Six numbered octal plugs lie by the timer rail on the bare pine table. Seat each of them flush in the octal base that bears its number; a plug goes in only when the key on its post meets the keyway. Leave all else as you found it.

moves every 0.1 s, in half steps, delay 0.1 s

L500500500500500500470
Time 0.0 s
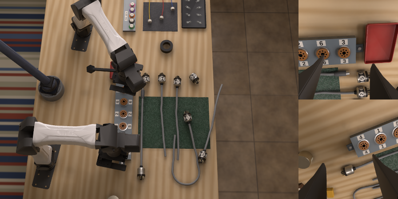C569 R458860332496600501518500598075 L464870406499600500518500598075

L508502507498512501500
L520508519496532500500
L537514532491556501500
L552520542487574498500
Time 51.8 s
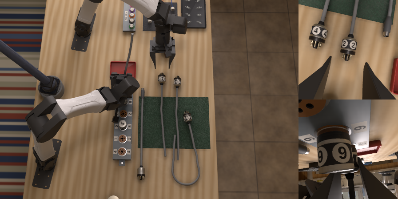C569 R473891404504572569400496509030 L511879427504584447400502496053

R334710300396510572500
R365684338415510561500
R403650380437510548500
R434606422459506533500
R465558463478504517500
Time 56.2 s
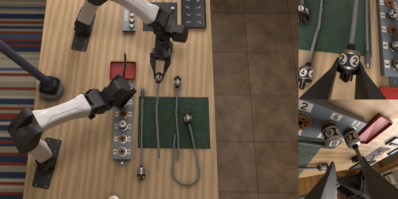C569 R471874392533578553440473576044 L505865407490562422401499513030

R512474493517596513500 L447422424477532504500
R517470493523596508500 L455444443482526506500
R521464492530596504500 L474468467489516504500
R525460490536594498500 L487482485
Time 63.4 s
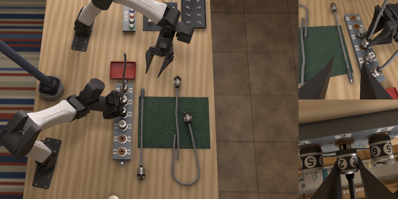C569 R475887377580560504491506599030 L500852407473552419405501532045

hold
R459558477488496523500
R429594460477492541500
R398626439469490557500
R363654420461488573500
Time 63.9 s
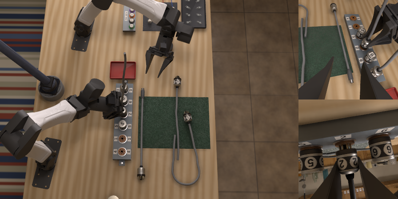C569 R475888377579561503491507599030 L500852407473552419405501532045

R326674402454486589500
R289692382446484607500
R253702361441484622500
R220714343436484637500
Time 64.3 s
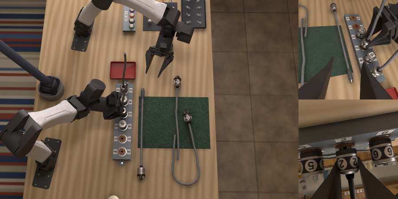C569 R474890375578563502491509599030 L500852407473552419405501532045

R212714341435484639500
R211712344
R209708345
R220704352439484635500
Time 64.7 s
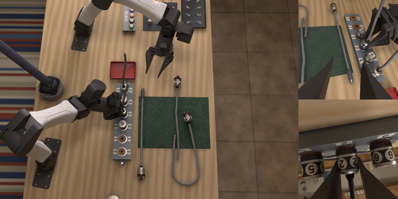C569 R474891375577563500491510599030 L500852407473552419405501532045

R271682383450484614500
R330652422462486587500
R387612452476488558500
R441564478488494530500
R485512497499500505500
R521468513508504486500
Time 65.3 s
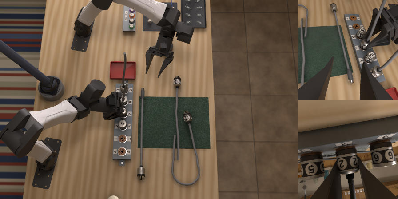C569 R475889378580560504491505599030 L500852407473552419405501532045

R528456516511504482500
R529456513
R530456515508504482500
hold
hold
R516478507504502491500
R502496503501500497514
R502500503500500500500
R502500503
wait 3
R498498504 L505506501503498501508
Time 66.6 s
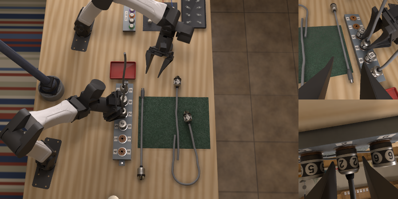C569 R475889378580560504491506599044 L500852407473552419405501532045

R485484502 L519526505516494500500
R469464499 L534550510535490496500
R453438495501500497500 L556576521552484493500
R444422491 L576590532563478489500
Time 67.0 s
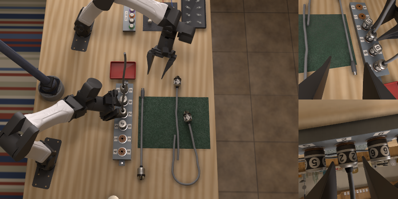C569 R470883377580560504491506599044 L506860409479568430403497526053

R448426486 L589592541566472487500
R460442486 L593582548563470485500
R477468488499502498500 L578562543551472484500
L562546531539478487500
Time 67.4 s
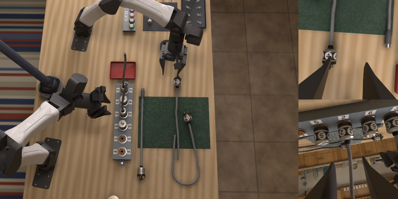C569 R462872375580560504490506599044 L523876418498592462400500506053

L535526517521488492500
hold
L504502500
hold
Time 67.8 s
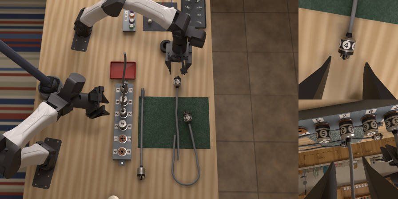C569 R462872375580559504491506599044 L527879421503595470400503500053

hold
L500518493
L501534490501500502500
L499554487
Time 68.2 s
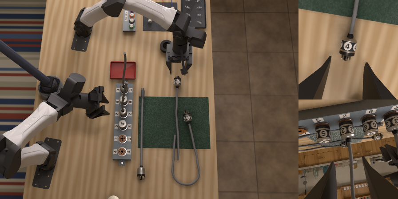C569 R462872375580559504491506599044 L527881419503595470400504501053

L498564485
L497564488
L498552492500500504500
L498532497
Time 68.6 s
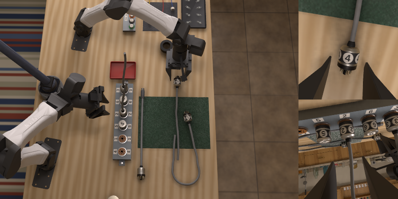C569 R462872375580559504491506599044 L527892417502595470400502501053

L498516497501498502500
hold
hold
L497504499500500500460
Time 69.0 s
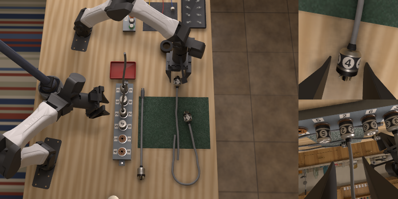C569 R462872375580559504491506599044 L527893417502595470400502500053

L497502499500500500460
L497502499500500500460
L498500497500502500490
R498494497498500501500 L497494495498502501490
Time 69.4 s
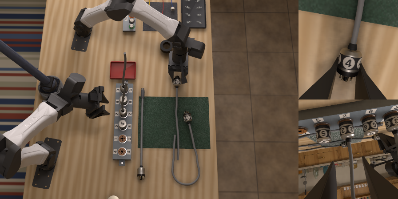C569 R462872375580559504491506599044 L527894417502595470400502500031

R502486483485488502500 L501464495490500499490
R504474470467470503500 L501428486477502497500
R505456458449452504500 L493398481465508495500
R504446456440438505500 L480386477460516491500
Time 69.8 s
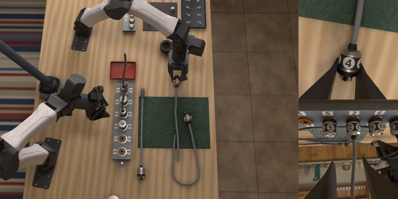C569 R462868370578563505473526593044 L526884415500591459400501502031

R498444473440424505500 L452398461469530486500
R488448495443416505500 L421416444481542479500
R479448512449412504500 L400434440489550474500
R474450515454410501500 L387442441492554470500
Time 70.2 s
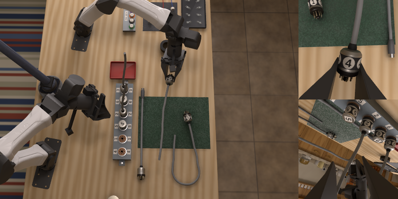C569 R460858367568571520431553549044 L513868406499585447405515526031

R466450522460404495500 L381446446492556470500
R461450525466402490500 L379448454491556468500
R457448525471404487500 L378452464491556468500
R452448525476404482500 L373456472488558468500
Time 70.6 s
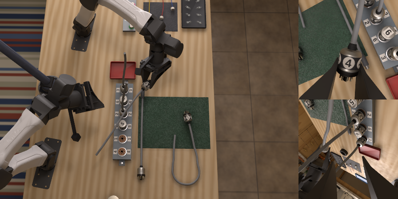C569 R453850371551576541423561483044 L490859397495583445425534557031

R446448527480404477500 L368460479488558468500
R444452528483406475500 L364464484487558473500
R453466530490422478500 L365468483479552491500
R464482534494442482500 L369472481473546513500
